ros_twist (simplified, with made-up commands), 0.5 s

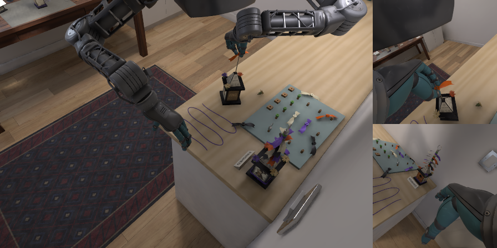R 412 -385 1016, 1 0 -100, 78 63 0, 96, tips 15 -12 123, 21 106 124, 4 106 125, -13 107 122. L 190 8 1060, 2 28 -96, 100 -3 1, 7, tips 15 -34 124, 24 -57 125, 6 -56 125, -10 -40 63. Base. Camera 815 -533 1612, -55 28 -79, 43 90 1

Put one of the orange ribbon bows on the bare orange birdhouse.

right_twist: {linear: {x: 0.000, y: 0.000, z: 0.000}, angular: {x: 0.00, y: 0.00, z: 0.00}}
right_gripper: {position: 0.096}
right_thumb: {thumb_x: 0.000, thumb_y: 0.000, thumb_z: 0.000}
right_index: {index_x: 0.000, index_y: 0.000, index_z: 0.000}
right_middle: {middle_x: 0.000, middle_y: 0.000, middle_z: 0.000}
right_ring: {ring_x: 0.000, ring_y: 0.000, ring_z: 0.000}
left_twist: {linear: {x: 0.000, y: 0.000, z: -0.126}, angular: {x: 0.00, y: 0.00, z: 0.00}}
left_gripper: {position: 0.000}
left_thumb: {thumb_x: 0.000, thumb_y: 0.000, thumb_z: 0.000}
left_index: {index_x: 0.000, index_y: 0.000, index_z: 0.000}
left_middle: {middle_x: 0.000, middle_y: 0.000, middle_z: 0.000}
left_ring: {ring_x: 0.000, ring_y: 0.000, ring_z: 0.000}
cmd_vel: {linear: {x: 0.000, y: 0.000}, angular: {z: 0.000}}
